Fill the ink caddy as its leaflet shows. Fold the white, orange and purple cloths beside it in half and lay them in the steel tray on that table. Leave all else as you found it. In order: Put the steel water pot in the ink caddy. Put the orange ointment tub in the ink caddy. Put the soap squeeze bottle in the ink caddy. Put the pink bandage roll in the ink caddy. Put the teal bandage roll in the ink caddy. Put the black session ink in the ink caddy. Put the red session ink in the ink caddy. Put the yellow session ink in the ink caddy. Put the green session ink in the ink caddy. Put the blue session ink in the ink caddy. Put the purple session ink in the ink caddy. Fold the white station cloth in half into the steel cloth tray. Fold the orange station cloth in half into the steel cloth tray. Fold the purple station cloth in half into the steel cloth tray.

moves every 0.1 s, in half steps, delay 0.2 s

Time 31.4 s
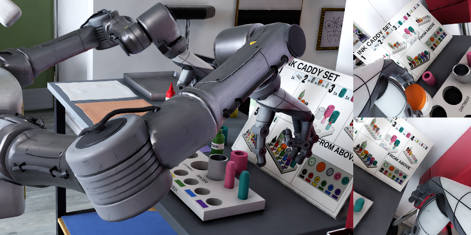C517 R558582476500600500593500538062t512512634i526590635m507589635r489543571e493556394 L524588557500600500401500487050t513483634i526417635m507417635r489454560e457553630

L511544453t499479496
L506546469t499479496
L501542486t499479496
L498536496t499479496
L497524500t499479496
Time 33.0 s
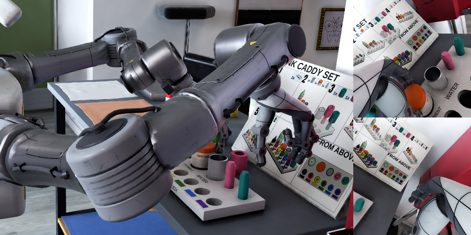C517 R558582476500600500593500538062t512512634i526590635m507589635r489543571e493556394 L527605544500600500401500487050t513483634i526417635m507417635r489454560e465562623

Lt499479496
Lt499479496
Lt499479496
L497502500t499479496
L497506500t499479496
L497512500t499479496
L497514500t499479496
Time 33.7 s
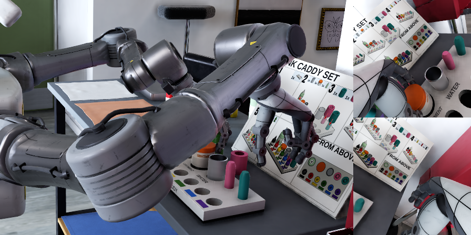C517 R558582476500600500593500538062t512512634i526590635m507589635r489543571e493556394 L528605544500600500401500487050t513483634i526417635m507417635r489454560e465562623

L496518502t499479496
L497516500t499479496
L497514500t499479496e502504497
L497512500t499479496
L497508500t499479496
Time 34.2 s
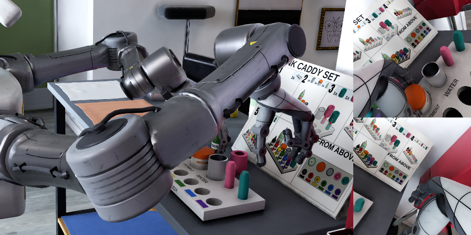C517 R558582476500600500593500538062t512512634i526590635m507589635r489543571e493556394 L527609544500600500401500487050t513483634i526417635m507417635r489454560e466565623

L497506500t499479496
Lt499479496
Lt499479496
Lt499479496
Lt499479496
Lt499486498i499507499m500506498
Lt500497500i500502500m500502500
Lt500501500i500499500m500499500
hold
Li500499500m500499500
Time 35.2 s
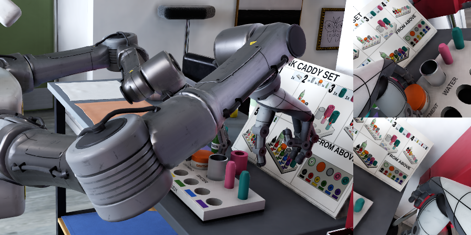C517 R558582476500600500593500538062t512512634i526590635m507589635r489543571e493556394 L527611544500600500401500487051t513484634i526417635m507417635r489454560e466566624

Lt500501500i500499500m500499500
Lt499503500i500496500m500496500
Lt499507500i500493500m500492500r500502504
Lt499509500i500490500m500490500r500501506
Li500492500m500492500r500501507
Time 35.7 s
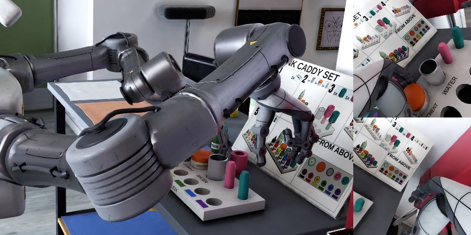C517 R558582476500600500593500538062t512512634i526590635m507589635r489543571e493556394 L527612544500600500401500487061t512488634i526412635m507411635r489454561e466566624

Lr500501506
Lt500501500r500501505
Lr500501503
hold
hold
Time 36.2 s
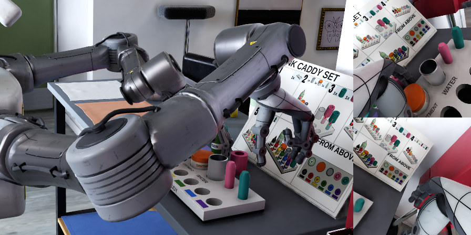C517 R558582476500600500593500538062t512512634i526590635m507589635r489543571e493556394 L527612544500600500401500487075t511495634i526404635m507403635r489457571e466566624

hold
hold
L497498500
L497498498
hold
L497498500
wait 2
L497492500
L497482500
L497468500
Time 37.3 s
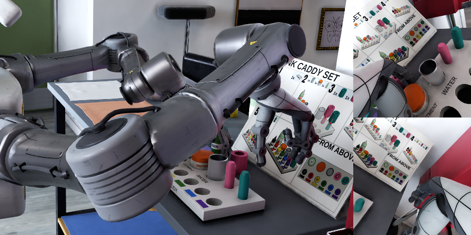C517 R558582476500600500593500538062t512512634i526590635m507589635r489543571e493556394 L527612544500600500401500487075t511495634i526404635m507403635r489457571e466566623

L497456500
L498442503
L498430509500498500500
L501430531500496500500
L505438556500494500500
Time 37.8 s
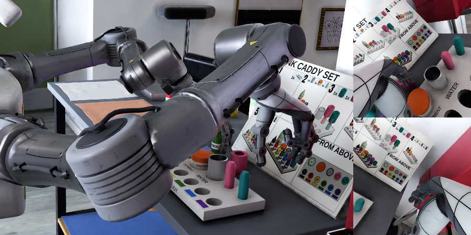C517 R558582476500600500593500538062t512512634i526590635m507589635r489543571e493556394 L527601544500600500401500487075t511495634i526404635m507403635r489457571e465559623

L507454580500492500500
L507466590500490500500e462486544
L507476593500488500500
L509476594500488500500
L509476594500490500500
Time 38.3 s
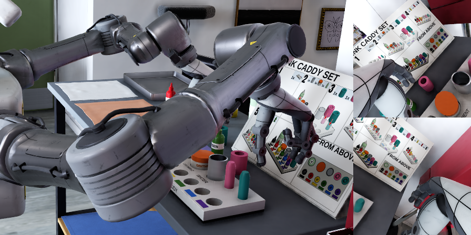C517 R558582476500600500593500538062t512512634i526590635m507589635r489543571e493556394 L529589561500600500402500480075t511495634i526404635m507403635r489457571e455554633

L509476594501490498500
L507478593503490500500
L509478594502488501500
L512478594500488500500e469494524
L516478595501488498500
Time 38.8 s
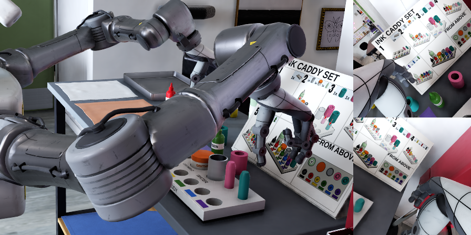C517 R558582476500600500593500538062t512512634i526590635m507589635r489543571e493556394 L532583586500600500404500471075t511495634i526404635m507403635r489457571e446554643

L521480591501488498500
L528484589500488500500
L538488586500488500500
L546492585501488498500
L554494578501488498500
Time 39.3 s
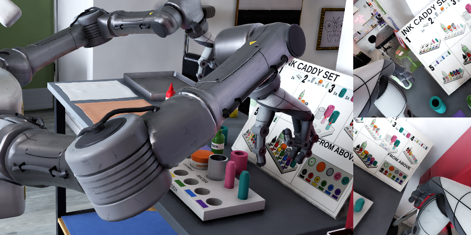C517 R558582476500600500593500538062t512512634i526590635m507589635r489543571e493556394 L537579607500600500408500462075t511495634i526404635m507403635r489457571e441553646

L559496575501486498500
L563498570501486498500e538498466
L564498571502488497500
L561504561502490497500
L559518552502490497500
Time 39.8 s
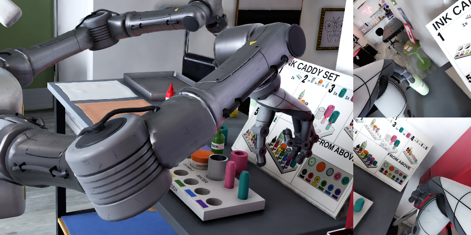C517 R558582476500600500593500538062t512512634i526590635m507589635r489543571e492556394 L552578628499600499412498452075t511495634i526404635m507403635r489457571e448554641

L552530534
L544536521
L534534511
L527528508
L519520504
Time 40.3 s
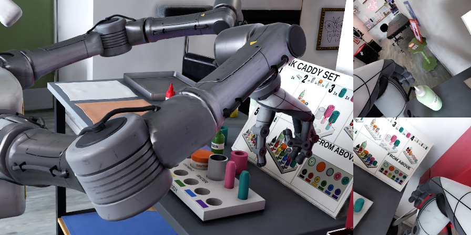C517 R558582476500600500593500538062t512512634i526590635m507589635r489543571e492555394 L566583640499600499416499446075t511495634i526404635m507403635r489457571e459557631

L512514501
L504506501
hold
hold
L497508500t500499500i499501500m500501500
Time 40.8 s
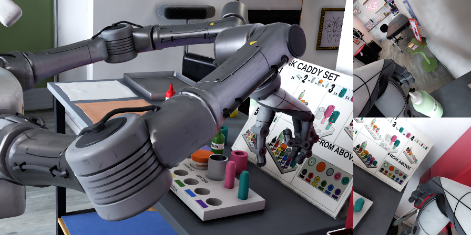C517 R558582476500600500593500538062t512512634i526590635m507589635r489543571e492555394 L572588641500600500416500446075t511495634i526404635m507403635r489457571e463560626

L499518502t501496500i499504500m500504500
L500530503t500496500i500502500m500502500
L500538503t500490500i500505500m500505499r500500498
L499540502t500498500i500502500m500502500r500500501
L497534500t500494500i500504500m500504500r500500501
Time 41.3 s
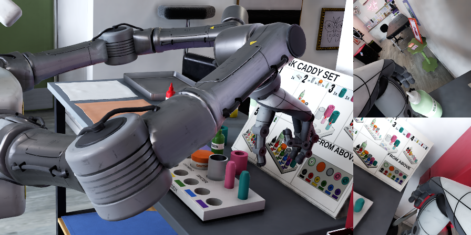C517 R558582476500600500593500538062t512512634i526590635m507589635r489543571e492555394 L572593642500600500416500446069t512491634i526407635m507406635r489457571e463564627

L496524499t500502500i500499500m500500501
L496514499i500499500m500499500
L496508499
L497502500t500502500
hold
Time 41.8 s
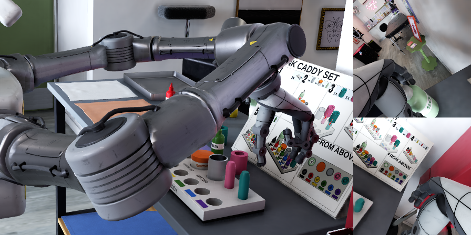C517 R558582476500600500593500538062t512512634i526590635m507589635r489543571e492555394 L572600642500600500416500446063t512488634i525409635m507409636r489457571e462567629

hold
Lt500498500i500502500m500502500
Lt501495500i500505500m500505500
Lm500505500
Lt501496500i500505500m500505500
Lt501496500i500505500m500505500
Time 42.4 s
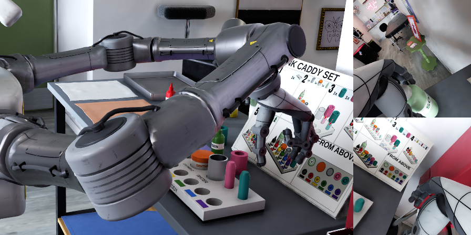C517 R558582476500600500593500538062t512512634i526590635m507589635r489543571e492555394 L573601642500600500416500446059t512487634i525412635m507411635r489457571e462567629

Lt501496500i500505500m500505500
Lt501496500i500505500m500505500
Lt501496500i500505500m500505500
Lt500501500i500505500m500501500
Lt500492499i500504499m500504499r500500499
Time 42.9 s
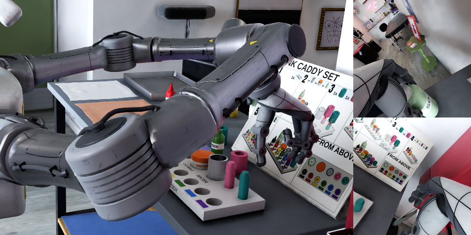C517 R558582476500600500593500538062t512512634i526590635m507589635r489543571e492555394 L573601642500600500416500446047t513482634i525419635m507418635r489457571e462567629

Lt501481497i499507499m500508498r500500497
Lt502473494i499511498m500511497
Lt502475494i499512497r500500497
Lt502474494i498515497m499514496r500500497
Lt502474494r500500497
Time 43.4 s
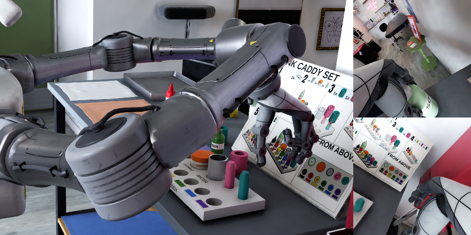C517 R558582476500600500593500538062t512512634i526590635m507589635r489543571e492555394 L573601642500600500416500446043t514479634i526421636m507420635r489457569e462567629

Lt502474494i498514497r500500497
Lt502474494r500499497
Lt502473493r500499497
L496490499t502473493r500499497
L496482499t502474493r500499498e502486491
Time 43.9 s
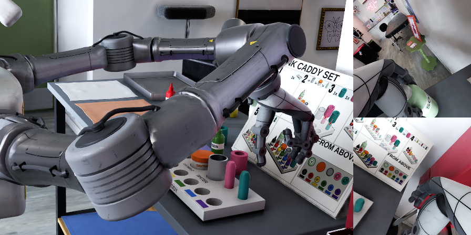C517 R558582476500600500593500538062t512512634i526590635m507589635r489543571e492555394 L573601642500600500416500446042t514479634i526421636m506421635r489456563e462567629

L494470498t502474494m500513496
L490460497t502474494r500498499
L479452492t502474494
L466450485t502473493
L448452476t502473493
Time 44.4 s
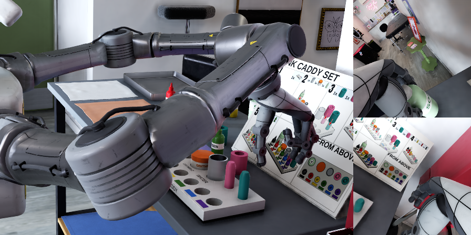C517 R558582476500600500593500538062t512512634i526590635m507589635r489543571e492555394 L572595641500600500416500446042t514479634i526421636m507421635r489454561e461562629

L434456468t502473493
L425464463499502502500t502474493
L423472459499506502500t502474493e453482542
L424482455499510502500t501474494e453486539
L423490452499512502500t501474494e455492536
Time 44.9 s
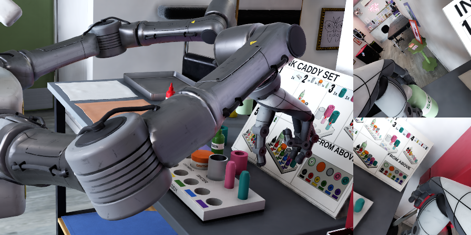C517 R558582476500600500593500538062t512512634i526590635m507589635r489543571e492555394 L557584633501600501415501447042t514479634i526421636m507421635r489453560e449558641

L425496451499514502500t501474494e457496533
L426498452498514503500t501474493
L427498447498514503500t501473493
L432498444499514502500t501473493
L437498437499516502500t501474494
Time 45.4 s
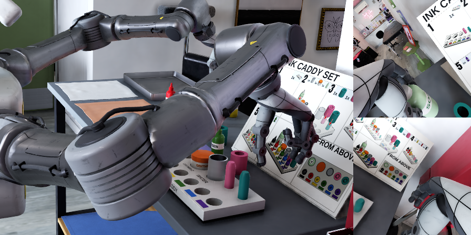C517 R558582476500600500593500538062t512512634i526590635m507589635r489543571e492555394 L539583620501600501410501457042t514479634i526421635m507421635r489453560e437556650

L443498432499514502500t501474494
L450500427498514503500t501474493
L458500423499514502500t501473493
L466500419499514502500t501473493e516488485
L474500415499512502500t501474494
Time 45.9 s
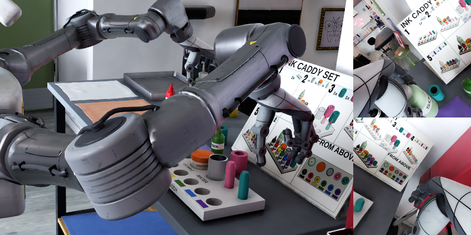C517 R558582476500600500593500538062t512512634i526590635m507589635r489543571e492555394 L525583603501600500405501468042t514479634i526421635m507421635r489453560e434555652

L479500414499512502500t501474494
L484500415499512502500t501474493
L485500416500512500500t501473493
L485500416500512500500t501473493
L487502425500510500500t501474494
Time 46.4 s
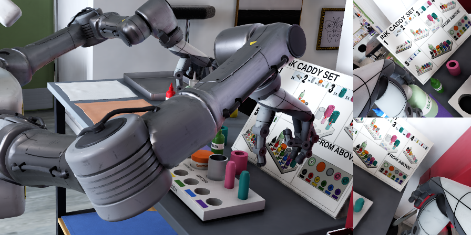C517 R558582476500600500593500538062t512512634i526590635m507589635r489543571e493556394 L520584583500600500402500478042t514479634i526421635m507421635r489453560e440553647

L488504433499508502500t501474494
L493514450497506500500t501474494
L499522462498504499500t501473493
L502528477t501473493
L504526485t501473493
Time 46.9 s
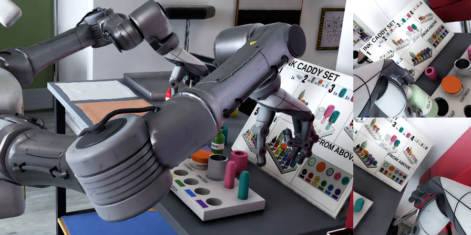C517 R558582476500600500593500538062t512512634i526590635m507589635r489543571e493556394 L518586564500600500401500486042t514479634i526421635m507421635r489453560e449552639

L500518493t501474494
L499510494t501474494
Lt501473494
Lt501473493
Lt501473493
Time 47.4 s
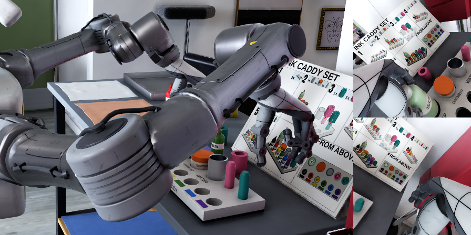C517 R558582476500600500593500538062t512512634i526590635m507589635r489543571e493556394 L519592560500600500401500487042t514479634i526421635m507421635r489453560e453555636

Lt500473493
L497498500t500474493
L497502500t500474493
L496506502t500474494
L496510502t500474494e499500502
L496514502t500474494e500506503
L497516500t500473494e503508500
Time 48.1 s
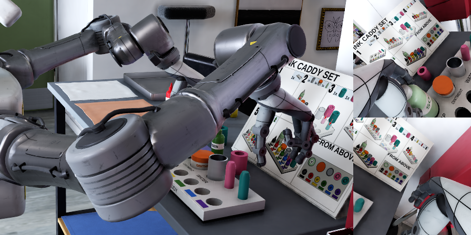C517 R558582476500600500593500538062t512512634i526590635m507589635r489543571e493556394 L519593560500600500401500487042t514479634i526421635m507421635r489453560e453556637

L497518500t500473493e504514501
L497514500t500473493
L497512500t500473493
L497508500t500473493
L497504500t500473493
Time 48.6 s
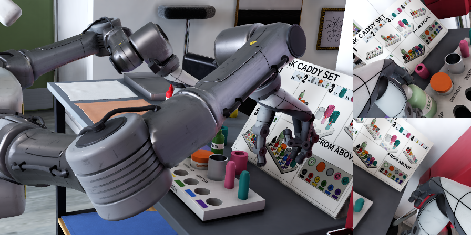C517 R558582476500600500593500538062t512512634i526590635m507589635r489543571e493555394 L519598560500600500401500487042t514479634i526421635m507421635r489453560e453558637

Lt500474493
Lt500474494
L499500502t500474494
Lt500474494
L497502500t500480496i499511498m500510498
Lt500493499i500504499m500503499
Lt500501500i500499500m500499500
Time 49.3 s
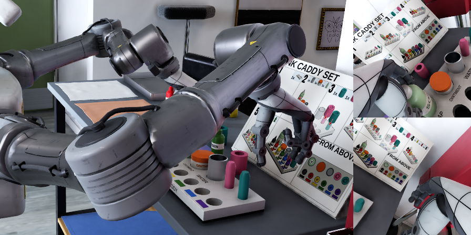C517 R558582476500600500593500538062t512512634i526590635m507589635r489543571e493555394 L519599560500600500401500487043t514479634i526421635m507421635r489453560e453559637

hold
Li500499500
Lt500501500m500499500
Lt500502500i500497500m500497500
Lt499506500i500494500m500493500r500501503
Lt499507500i499491500m500491500r500503506
Lt499508500i499490500m500491500r500503507
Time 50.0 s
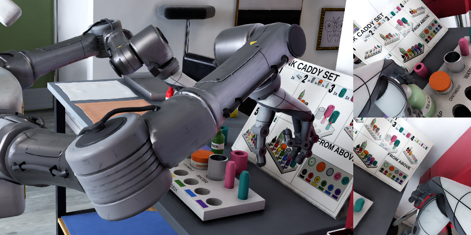C517 R558582476500600500593500538062t512512634i526590635m507589635r489543571e493555394 L519599560500600500401500487048t513482634i526418635m507418635r489453560e454559637

Li500493500r500502506
Lr500500505
Lr500500503
hold
hold
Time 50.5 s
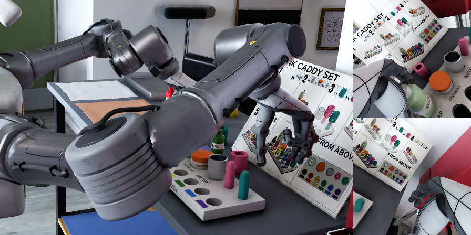C517 R558582476500600500593500538062t512512634i526590635m507589635r489543571e493555394 L519599560500600500401500487069t512492634i526406636m507406635r489456570e454559637

hold
R496498509500498500500t500498500i500502500m500502500 L497490500
R496498519500496500500 L497482500
R496500532500494500500m500502500 L498470503
R496502542500490500500 L498460503
R494502558500488500500 L499448502
R491500568500486500500 L499442504
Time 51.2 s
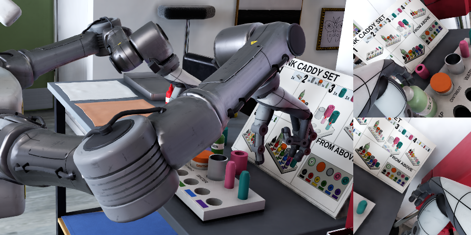C517 R558582481500600500591500541065t512510634i526591635m507591635r489543571e498558397 L519595560500600500401500487070t512492634i526406636m507406635r489457571e453556637

R491502581498482499500 L508444523500496500500
R492504587498480499500 L516454545500492500500
R491504591501480498500 L524472561500488500500
R491502591501480498500 L527490570500486500500
R491502591500480500500 L529500572500484500500
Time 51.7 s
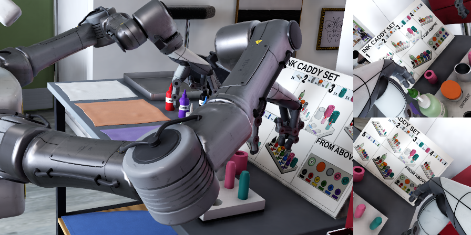C517 R557583500500600499584500554065t512510634i526591635m507592635r489543571e513564411 L522582567500600500401500483070t512492634i526406636m507406635r489457571e449550638

R488504592500480500500 L530500573501484498500
R490504590501480498500 L530502573501486498500
R490504590501480498500 L529502572501486498500e488506513
R490506590500478500500 L527500573500484500500
R488510589500478500500 L529502572501484498500
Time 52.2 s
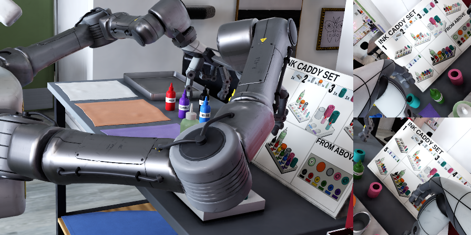C517 R555585523500600500573500568065t512510634i526591635m507592635r489543571e525567429 L530583585500600500405500470070t512492634i526406636m507406635r489457571e445553643

R487516588503476500500 L529518564501488498500
R483524585503474500500 L529534554501490498500
R485528576501474498500 L523548535
R486532565501476498500 L516556515501496498500
R488538546501482498500 L509554504
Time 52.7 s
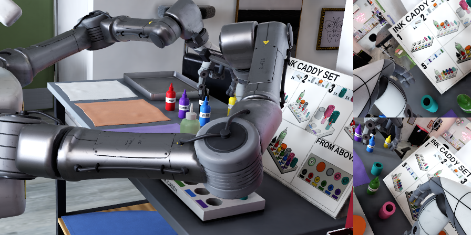C517 R552589544500600500558501581065t512510634i526591635m507592635r489543571e531571444 L537586601500600500408500460070t512492634i526406636m507406635r489457571e444556645

R492544527503490500500 L507548500
R496540509 L507538500
R496534502 L506530499e506516499
R498524499500500500500 L502520501
R497516500 L499512502
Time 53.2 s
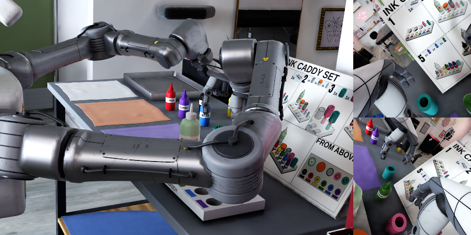C517 R550600555500600500547500588065t512510634i526592635m507592635r489543571e533578451 L541600603500600501409500458070t512492634i526406636m507406635r489457571e446564645

R497506500
hold
hold
hold
hold
hold
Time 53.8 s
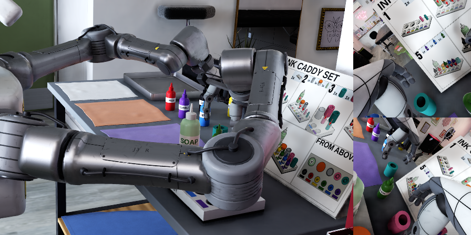C517 R550603555500600500547500588065t512510634i526592635m507592635r489543571e533580451 L541603603500600501409500458070t512492634i526406636m507406635r489457571e446565646

R496498502
hold
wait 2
R497506500t500503500i500496500m500497500 L498508499t501497500i500503500m500504500
R497516500i500499500m500499500 L498518499t501495500i500505500m500505500
R500530500t500509500i499496500m500496500r500500498 L497530500m500505500
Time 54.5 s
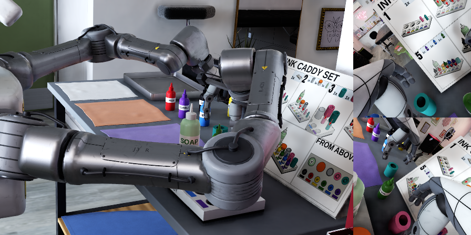C517 R550603555500600500547500588065t512510634i526591635m507592635r489543571e533580451 L542603603500600501409500458069t512492634i526406636m507406635r489457571e446565646

R500538500t500501500i500498500m500498500r500501500 L497538500i500501500m500501500
R498540499t500503500i500497500m500498500 L497540500t500489499i499505500m500505499r500500499
R498534499t500498500i501500500r500500501 L497534500t500499500i500502500m500501500r500500501
R498526499 L497526500t500493499i500505499m500504499r500500499
R498514499i500501500 L498516499t499504500i500499500m500498500r500500501
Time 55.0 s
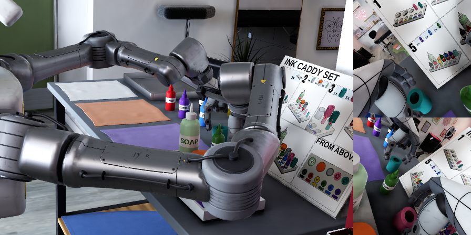C517 R550612555500600500547500588056t513515634i526587635m507588635r489544571e533583450 L542612603500600501409500458053t513482634i525413636m507414635r489457571e446569646

R497506500 L498506499
hold
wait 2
Rt501503500i500496500m500497500 Lt501496500i500503500m500503500
Rt501505500i500495500m500495500 Lt501495500i500505500m500504500
Ri500495500m500495500 Lt501495500i500505500m500505500
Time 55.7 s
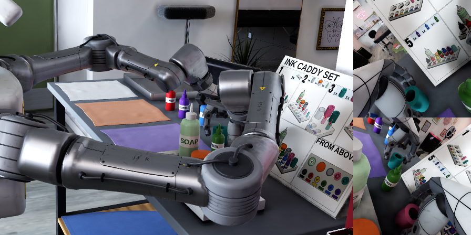C517 R550615555500600500547500588056t513515634i526587635m507587635r489544571e533586449 L542615603500600501409500458056t513485634i525413636m507413635r489457572e447572647

Rt501504500i500495500m500495500 Lt501496500i500505500m500504500
Rt501504500i500495500m500495500 Li500505500m500504501
Rt501504500i500495500m500495500 Lt500497501i500505500m500504501
Rt501504500i500495500m500495500 Lt500497500i500505500m500505500
Rt501505500i500495500m500495500 Lt501496500i500506500m500506500
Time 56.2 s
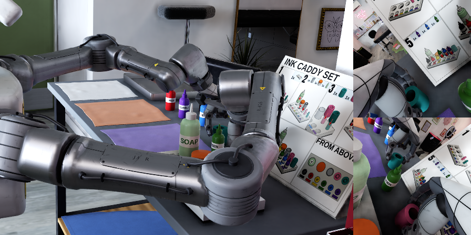C517 R550615555500600500547500588040t514522634i526578635m507578635r489544571e533586449 L542615603500600501409500458042t514479634i525422636m507420636r489457572e447572647

Rt500500499i500494500m500501500 Lt500499500i500501500m500506500
Rt500506499i499497499m500498499r500500499 Lt500497499i500502499m500501499
Rt501514497i499496498m500495498r500500497 Lt501489498i500505499m500503498r500500498
Rt501515497r500500497 Lt501486498i499506499m500504498r500500497
Rt501512498i499495499r500500497 Lt501487498r500500497
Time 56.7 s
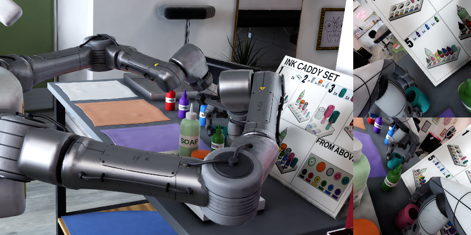C517 R550615555500600500547500588037t514522634i526575636m507576635r489544571e533586449 L542615603500600501409500458038t514478634i526425635m507424636r489457572e447572647

Rt501512498i499493499m500494498r500500497 Lt501487497i499507498m500506498r500500497
Rt501512498r500500497 Lt501487497i499508498m500507498r500500497
Rt501512498r500500497 Lt501487497r500500497
Rt501513498r500501497 Lt501487497r500500497
R498492499t501514497r500501497 Lt501486497r500499497
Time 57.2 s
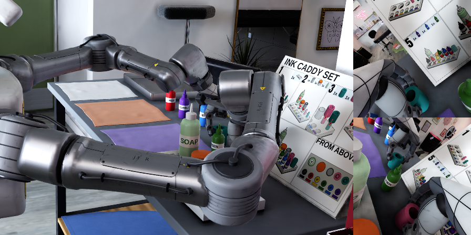C517 R550615555500600500547500588036t514524634i526575635m507576635r489544566e533586449 L542615603500600501409500458036t514476634i526425635m507424635r489457566e447572647

R498484499t501514497m500493498r500501497 Lt501486497r500499497
R496472499t501514497i499492498r500501498 Lt501486497r500499497
R496460499t501514497 Lt501486497r500499498
R495444494500502500500t501515497r500502499 Lt501486497r500499499
R495434486500506500500t501515496 Lt501486497r500498499
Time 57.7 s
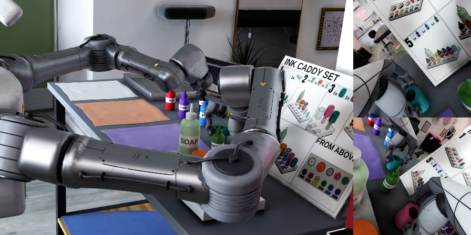C517 R550610555500600500547500588035t514524634i526575635m507576635r489545561e533583450 L542615603500600501409500458036t514476634i526425635m507424635r489455561e447572647

R497432470500512500500t501515496 Lt501486497
R498440453500520500500t501516496 Lt501486497
R496446439500526500500t500516497m500492498 Lt501486497
R495454434498530499500t501517497i499491498 Lt501486497
R492460431498530499500t500517497 Lt501486497
